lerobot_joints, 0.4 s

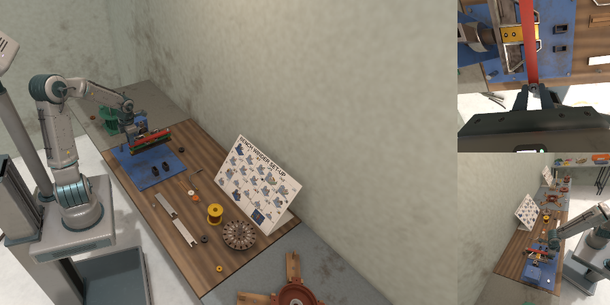R joints -97 21 -49 120 22 48 15, 294 338 1023, 0 0 -100, 33 -94 0, 22. Torso joints 558. Base. Camera 311 -853 2033, 30 67 -68, 94 -33 9
{"j1.pos": -97.0, "j2.pos": 21.2, "j3.pos": -49.3, "j4.pos": 119.5, "j5.pos": 21.6, "j6.pos": 48.3, "j7.pos": 15.5, "grip.pos": 20, "t1.pos": 557.9, "forward.pos": 0.0, "left.pos": 0.0, "turn_left.pos": 0.0}

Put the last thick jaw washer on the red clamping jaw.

{"j1.pos": -96.0, "j2.pos": 22.1, "j3.pos": -48.4, "j4.pos": 120.2, "j5.pos": 22.7, "j6.pos": 47.0, "j7.pos": 14.4, "grip.pos": 0, "t1.pos": 557.9, "forward.pos": 0.0, "left.pos": 0.0, "turn_left.pos": 0.0}
